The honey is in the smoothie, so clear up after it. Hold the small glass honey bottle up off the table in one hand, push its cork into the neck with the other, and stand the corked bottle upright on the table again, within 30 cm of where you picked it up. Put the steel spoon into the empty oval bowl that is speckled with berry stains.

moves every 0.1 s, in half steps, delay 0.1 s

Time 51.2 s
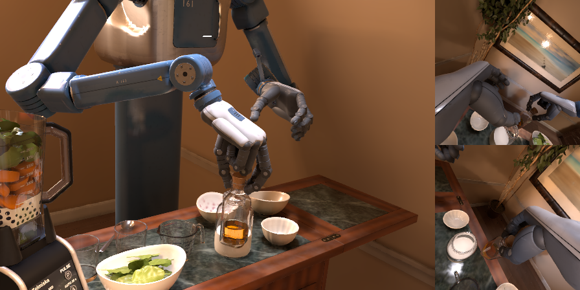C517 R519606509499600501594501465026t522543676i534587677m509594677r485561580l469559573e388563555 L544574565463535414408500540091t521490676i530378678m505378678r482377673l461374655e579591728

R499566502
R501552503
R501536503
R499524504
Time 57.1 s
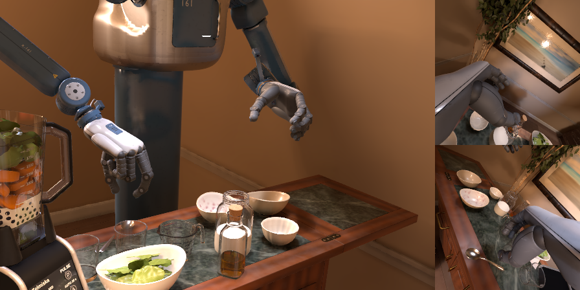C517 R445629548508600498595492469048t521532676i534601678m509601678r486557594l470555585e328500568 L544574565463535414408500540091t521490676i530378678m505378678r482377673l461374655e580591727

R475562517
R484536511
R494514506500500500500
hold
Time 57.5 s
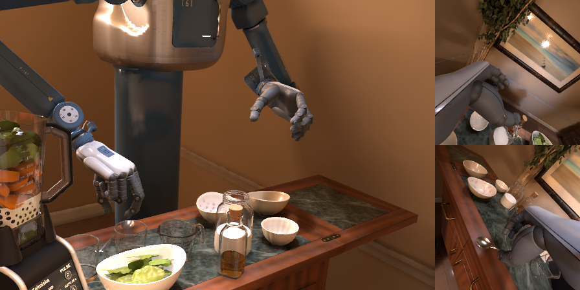C517 R440641551508600497595491469048t521532676i534601678m509601678r486557594l470555585e327507571 L544574565463534414408500540091t521490676i530378678m505378678r482377673l461374655e580591728

R499496502
hold
Ri500498500m500499500
R497508503t500504500i500495500m500495500
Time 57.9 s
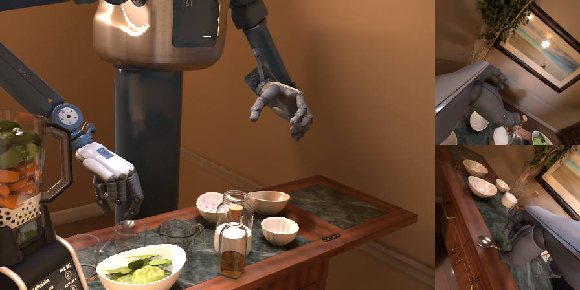C517 R440641551508600498595491469048t521532676i534601678m509601678r486557594l470555585e327507571 L544574565463534414408500540091t521490676i530378678m505378678r482377673l461374655e580591727

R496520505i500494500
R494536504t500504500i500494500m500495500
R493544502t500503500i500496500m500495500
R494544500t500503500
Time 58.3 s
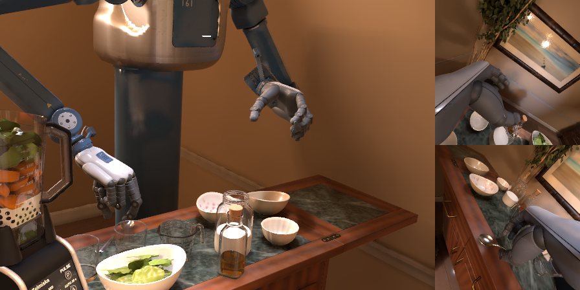C517 R439647551508600498595492469037t521536676i534594678m509595678r486557594l470555585e327514573 L544574565463534414408500540091t521490676i530378678m505378678r482377673l461374655e580591727

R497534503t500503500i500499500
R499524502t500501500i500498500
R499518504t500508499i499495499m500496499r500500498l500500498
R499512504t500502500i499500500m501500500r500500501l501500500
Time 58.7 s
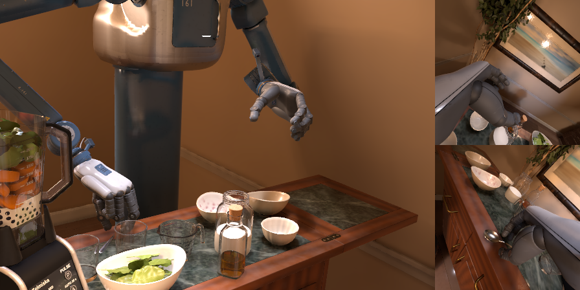C517 R439654551508600498595491469031t522539676i534591678m509592678r486557593l470555584e327519574 L544574565463534414408500540091t521490676i530378678m505378678r482377673l461374655e580591727

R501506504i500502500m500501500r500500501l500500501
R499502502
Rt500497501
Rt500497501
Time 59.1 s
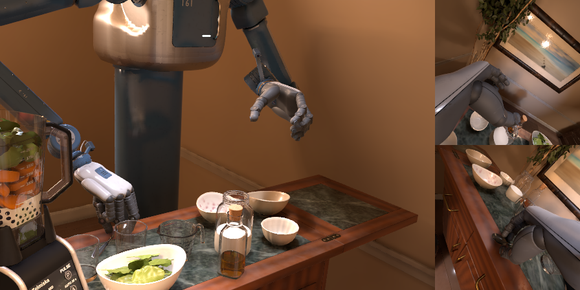C517 R439655551508600498595492469028t522543676i534592678m509592678r486557594l469555585e328520574 L544574565463534414408500540091t521490676i530378678m505378678r482377673l461374655e580591727

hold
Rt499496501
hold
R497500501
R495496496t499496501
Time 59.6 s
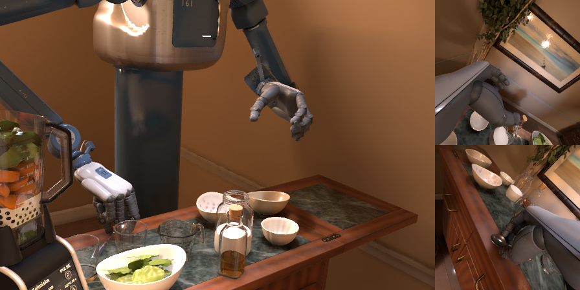C517 R439655551508600498595492469029t522542676i534592678m509592678r486557594l469555585e328520574 L544574565463534414408500540091t521490676i530378678m505378678r482377673l461374655e580591727

R490492486t499496501
R485490476498498499500
R486492472t500501500
R488498479500498500500
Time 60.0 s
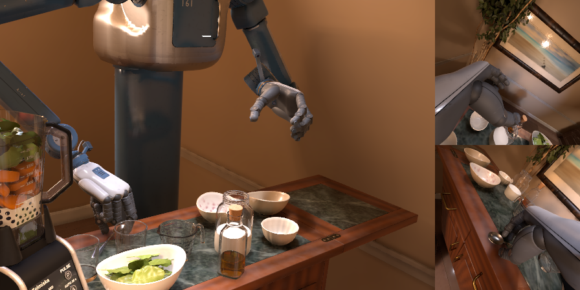C517 R437654547508600497595491470032t521539677i534592678m509592678r486557594l469555585e328517573 L544574565463534414408500540091t521490676i530378678m505378678r482377673l461374655e580591727

R491504489
R496504494t500501499
R499504502
hold
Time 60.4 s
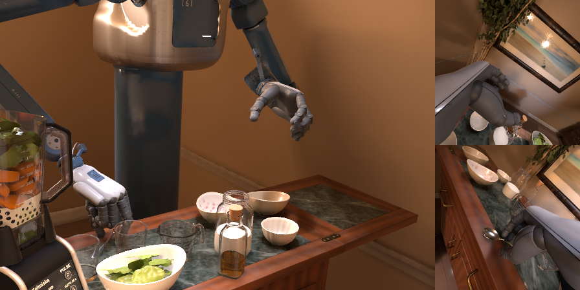C517 R436655544508600498595492470031t522540677i534592678m509592678r486557594l469555585e329517571 L544574565463534414408500540091t521490676i530378678m505378678r482377673l461374655e580591727

Rt500501500
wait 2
R501498503t500502500i500497500m500497500
Rt500504500i500495500m500495500
R501496503i500495500
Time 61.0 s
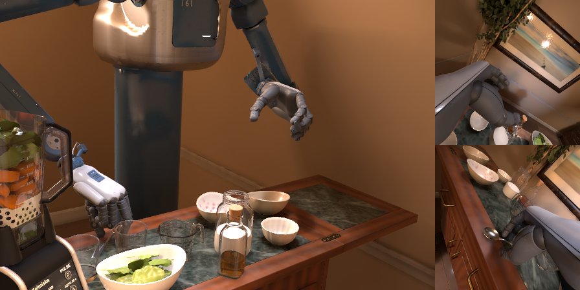C517 R436655544508600498595492470027t521542676i534591678m509590678r486557594l469555585e329517571 L544574565463534414408500540091t521490676i530378678m505378678r482377673l461374655e580591727

Rt500504500i500495500m500495500
R499496504t500503500i500495500m500495500
Rt500503500i500495500m500495500
Rt500503500i500495500m500495500
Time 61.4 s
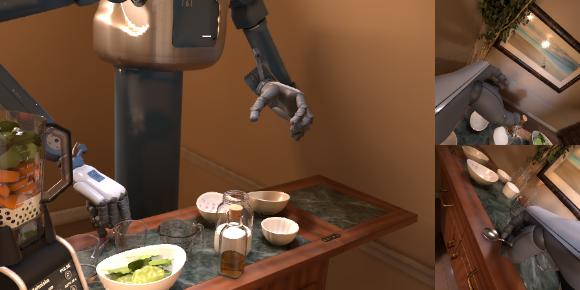C517 R436655544508600497595491470016t521546676i534584678m509584678r486557594l469555585e328516572 L544574565463534414408500540091t521490676i530378678m505378678r482377673l461374655e580591727

Rt500504500i500495500m500495500
Rt500504500i500494500m500495500
Rt500504500i500494500m500495500
Rt500504500i500495500m500495500
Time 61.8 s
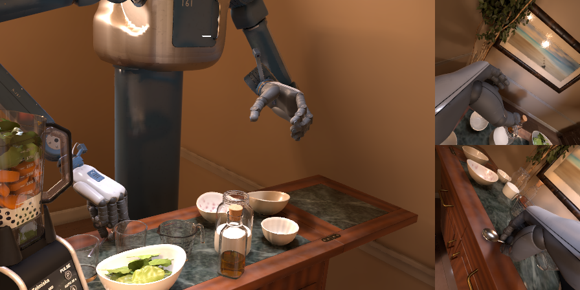C517 R436655544508600497595491470005t521551676i534577678m509578678r486557594l469555585e328516572 L544574565463534414408500540091t521490676i530378678m505378678r482377673l461374655e580591727

Rt500499500i500498499m500499500
Rt500506498i499496498m500498498r500500498l501500498
Rt501514495i498494497m500495496r500500496l501501496
Rt502519494i498492497m499493496r500500496
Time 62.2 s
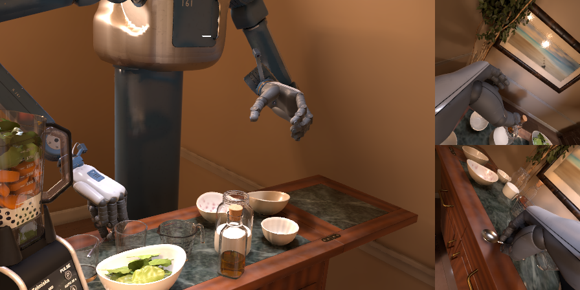C517 R436655544508600497595491470002t521552676i534574678m509575677r486557593l470556584e328516572 L544574565463534414408500540091t521490676i530378678m505378678r482377673l461374655e580591727

R501496504i498492497r500500496l501501496
R501490504t502515495m499492496r500500496l501501496
R499482504i497491496r500501496
R499468504r500501496l500501497
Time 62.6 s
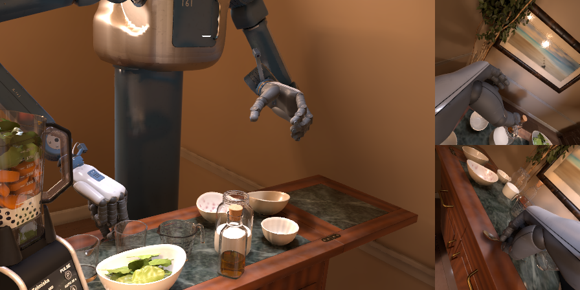C517 R436654544508600497595491470000t522557675i534574678m508574677r486557587l470557578e328515571 L544574565463534414408500540091t521490676i530378678m505378678r482377673l461374655e580591727

R499454504i498491497r500501496l500501497
R501438504
R499432504r500501496l500501497
R498440506
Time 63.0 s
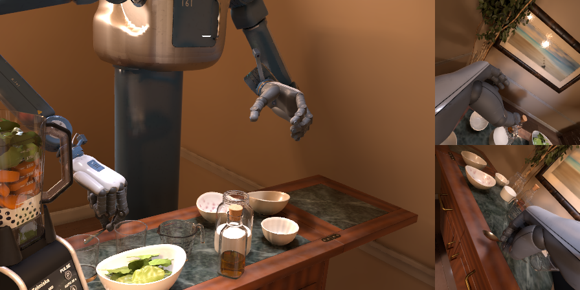C517 R436644544508600497595491470000t521557675i534573678m509574677r486558583l470558575e327505569 L544574565463534414408500540091t521490676i530378678m505378678r482377673l461374655e580591728

R497458508
R498476506r499502499l500501499
hold
hold
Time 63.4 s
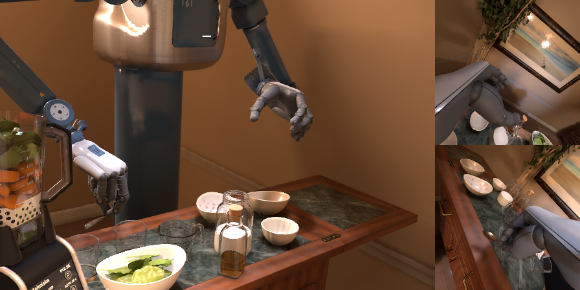C517 R436637544508600497595492470000t521557675i534573678m509574677r486560580l469560573e328499568 L544574565463534414408500540091t521490676i530378678m505378678r482377673l461374655e580591727

hold
hold
R509488511498496499500
R525478519494494500500
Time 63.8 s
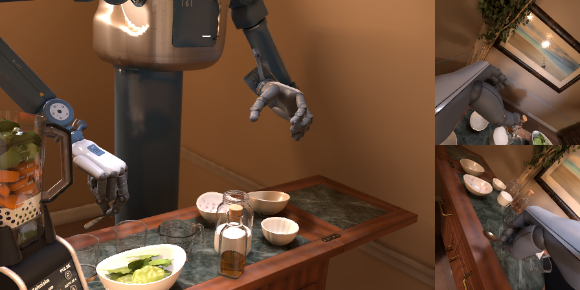C517 R436637544508600497595492470000t521557675i534573678m509574677r486560580l469560572e328499568 L544574565463534414408500540091t521490676i530378678m505378678r482377673l461374655e580591727

R549462529489490501500
R568452537485486501500
R582452544483482501500
R591462549481480500500
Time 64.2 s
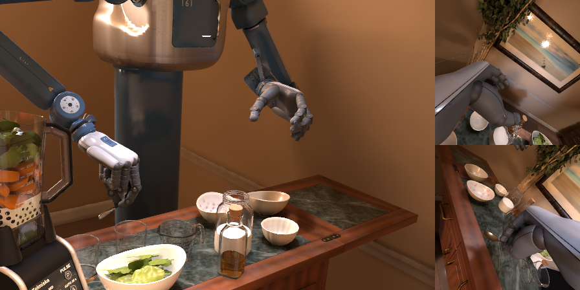C517 R447630549508599490597490479000t521557675i534573678m509574677r486560580l469560572e328504568 L544574565463534414408500540091t521490676i530378678m505378678r482377673l461374655e580591727

R598472549479480499500
R599480550479480499500
R601484550479478499500
R604484549479478499500e548614501
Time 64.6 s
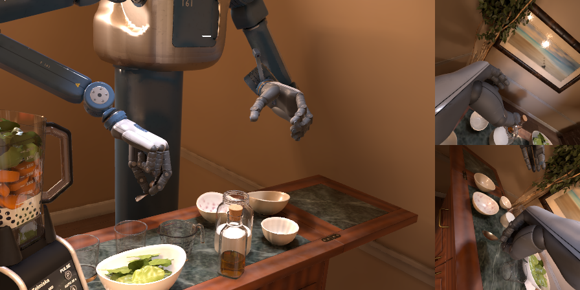C517 R467625558510597477599489494000t521557675i534573678m509574677r486560580l469560572e332526571 L544574565463535414408500540091t521490676i530378678m505378678r482377673l461374655e579591727

R604484549479478499500
R602484548480478498500
R601490550480478498500
R599496550479480499500
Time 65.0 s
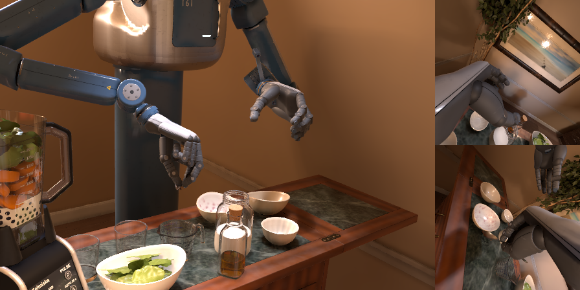C517 R488623566514593465599489512000t521557675i534573678m509574677r486560580l469560572e345548571 L544574565463535414408500539091t521490676i530378678m505378678r482377673l461374655e579591727

R594508548481480500500
R584520540484482499500
R562538529488486498500
R537554521492492497500
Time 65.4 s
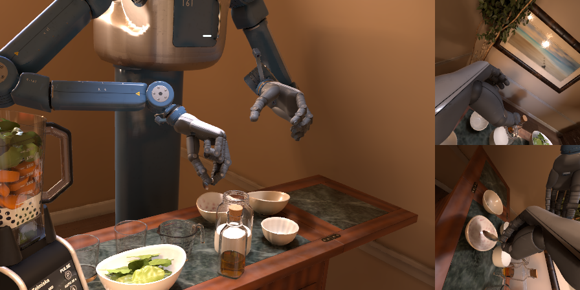C517 R507625574519587455596492526000t521557675i534573678m509574677r486560580l469560572e361566574 L544574565463535414408500540091t521490676i530378678m505378678r482377673l461374655e579591727

R514562509
R501562504
R496552501
R497540501
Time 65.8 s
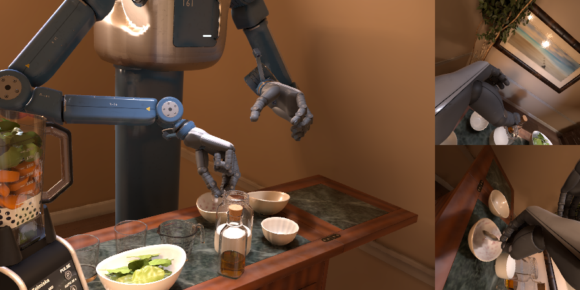C517 R511637576520586454596493528000t521557675i534573678m509574677r486560580l469560572e362571578 L544574565463534414408500540091t521490676i530378678m505378678r482377673l461374655e579591727

R499524502
R499514502
hold
hold
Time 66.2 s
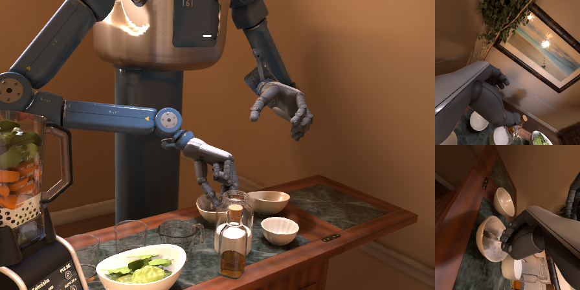C517 R511642576521586454596492528000t521557675i534573678m509574677r486560580l469560572e363572579 L544574565463534414408500540091t521490676i530378678m505378678r482377673l461374655e579591727

hold
hold
Rt501512496i497491496m500494498r500501499
R497500501
hold
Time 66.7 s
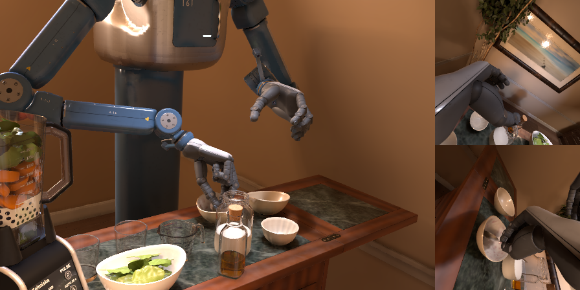C517 R511643576521586454596492528000t521556675i533573677m509574677r486561579l469560572e362572579 L544574565463534414408500540091t521490676i530378678m505378678r482377673l461374655e579591727

hold
hold
R499498502t501506498i499496498m500497498
Rt500501500i500499500m500499500
Rt500499500i500501500m500501500
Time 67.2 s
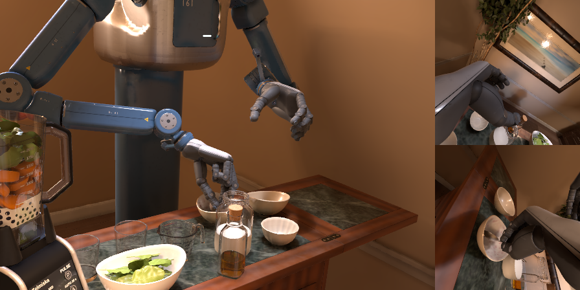C517 R510643576521586454596492528000t521556675i533573677m509574677r486561579l469560572e362572579 L544574565463534414408500540091t521490676i530378678m505378678r482377673l461374655e579591727

hold
Rt500500499i500501500m500501500
Rt500498500i500503500m500503500r500499501l500499501
Rt500493501i500509500m500509500r500498506l501497504
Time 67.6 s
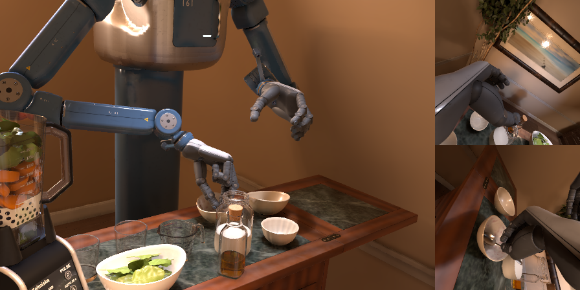C517 R510643575521586454596492528000t521555675i533574678m509575678r486561579l469560572e362572579 L544574565463534414408500540091t521490676i530378678m505378678r482377673l461374655e579591727

Rt500489501i500512500m500512500r500498505l501497508
Rt500490501i501511501m500510501r500498509l501499504
Rl500500502
Rt500499500m500502500r500499506l500500502
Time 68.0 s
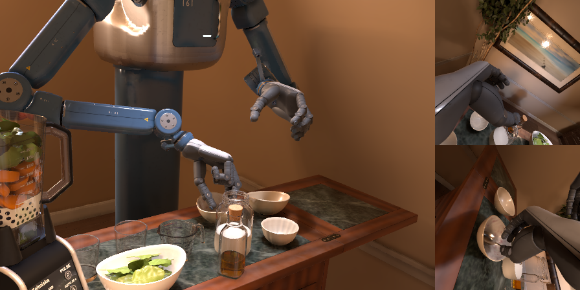C517 R510643575521586454596492528023t521544676i533587678m509588678r486558588l469557579e362572579 L544574565463534414408500540091t521490676i530378678m505378678r482377673l461374655e579591727

Rt500501500i500501500
R499492504r500500503l501500502
R497484508l501500502
R498468512501500503500l500500502
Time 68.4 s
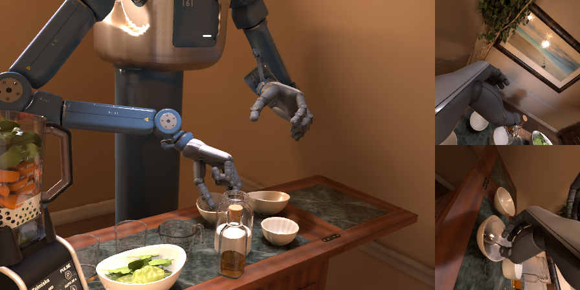C517 R510642576521586454596492528024t521544676i534589678m509589678r486557593l469557581e362571579 L544574565463534414408500540091t521490676i530378678m505378678r482377673l461374655e579591727

R499450516503500503500l500500502
R501430515511500506500l500499502e512476458
R504416512520500509500e523466438
R509410505528502511500l501499501e534460429
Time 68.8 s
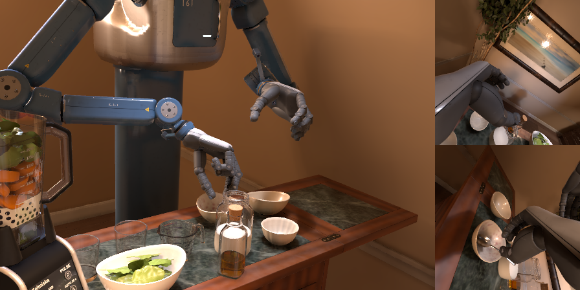C517 R510631578519589458596493528024t521544676i534589678m509589678r486557594l469556584e364567572 L544574565463534414408500540091t521490676i530378678m505378678r482377673l461374655e579591727

R511410504531502514500
R509420503529502514500
R506440502524500510500
R503464503515500507500
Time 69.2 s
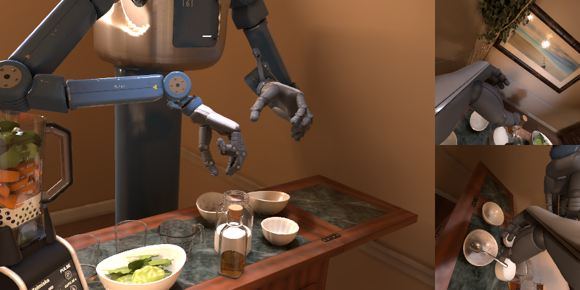C517 R512616580510597476597496526024t521544676i534589678m509589678r486557594l470556584e370560561 L544574564463534414408500540091t521490676i530378678m505378678r482377673l461374655e579591727

hold
R501494504
hold
hold
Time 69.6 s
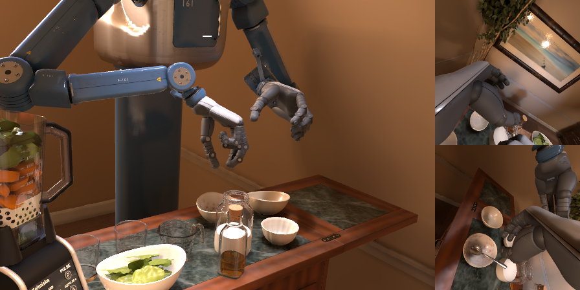C517 R512612580508598480597497526024t521544676i534589678m509589678r486557594l470556584e371560560 L544574565463534414408500540091t521490676i530378678m505378678r482377673l461374655e579591727

hold
hold
hold
R501498503
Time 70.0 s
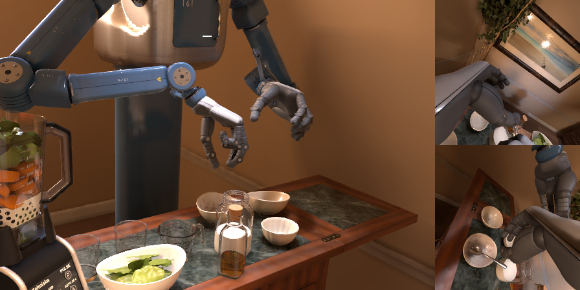C517 R512613580508598480597497526024t521544676i534589678m509589678r486557594l470556584e371560560 L544574565463534414408500540091t521490676i530378678m505378678r482377673l461374655e579591727

hold
hold
hold
hold
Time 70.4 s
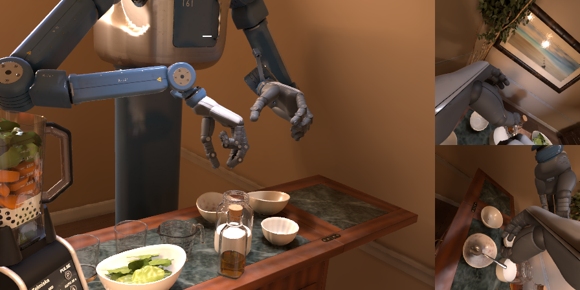C517 R512613580508598480597497526024t521544676i534589678m509589678r486557594l470556584e371560560 L544574565463534414408500540091t521490676i530378678m505378678r482377673l461374655e579591727

done
